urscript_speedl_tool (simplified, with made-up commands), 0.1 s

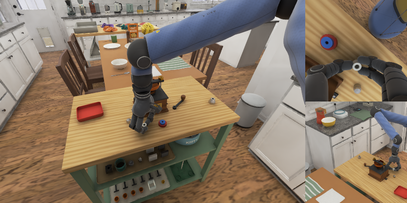R -38 507 451, 1 100 -1, -59 -1 -81, 9, tips 0 -18 158, 15 12 160, -15 15 160. Base. Head -3 38. Camera 526, 0 62 79, 100 0 0

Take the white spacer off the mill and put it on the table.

speedl(in_tool([-0.001, 0.003, 0.042, 0.03, -0.01, 0.01]), a=5)
rq_move(255)
set_thumb([0.000, 0.000, 0.000])
set_index([0.000, 0.000, 0.000])
set_middle([0.000, 0.000, 0.000])
set_base([0.000, 0.000, 0.00])
set_head([0.00, 0.00])
